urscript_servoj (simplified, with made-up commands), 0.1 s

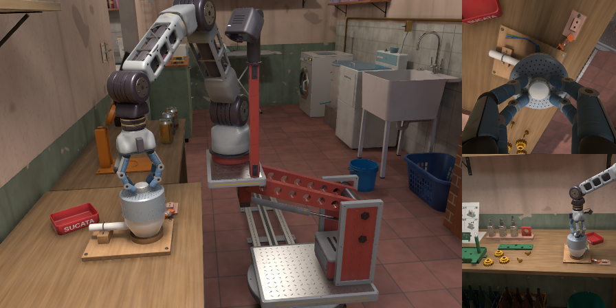R joints -62 29 92 0 59 -141, 569 515 172, 0 0 -100, -92 -39 0, 34, tips 19 -25 146, 18 25 146, -18 25 146, -18 -25 146. Torso joints 370. Camera 391 1418 577, -6 -93 -35, -100 8 -3
servoj([-1.0834, 0.5006, 1.6123, 0.0016, 1.0256, -2.4612])
rq_move(187)
set_thumb([0.019, -0.025, 0.146])
set_index([0.018, 0.025, 0.146])
set_middle([-0.018, 0.025, 0.146])
set_ring([-0.018, -0.025, 0.146])
set_torso([0.370])

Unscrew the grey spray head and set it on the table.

servoj([-1.0840, 0.5005, 1.6126, 0.0000, 1.0252, -1.9800])
rq_move(186)
set_middle([-0.018, 0.026, 0.147])
set_ring([-0.018, -0.026, 0.146])
